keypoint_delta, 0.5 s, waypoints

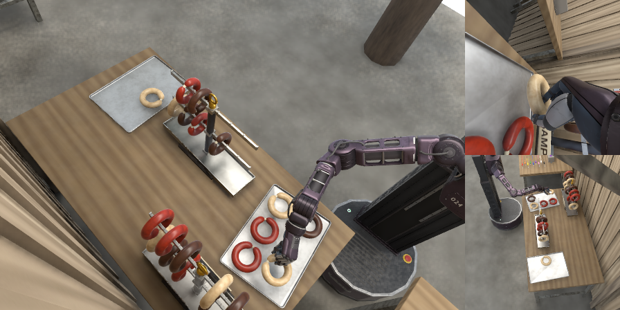R 273 1074 249, -53 84 -15, 19 -6 -98, 11, tips 12 23 104, 13 55 105, 6 37 53, -9 36 47, -19 35 43. Base. Camera 1158, 10 86 50, 99 -12 0

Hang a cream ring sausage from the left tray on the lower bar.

R518497556424410550410419570t503518495i503482493m500500500r500500500l500500500 B500500500
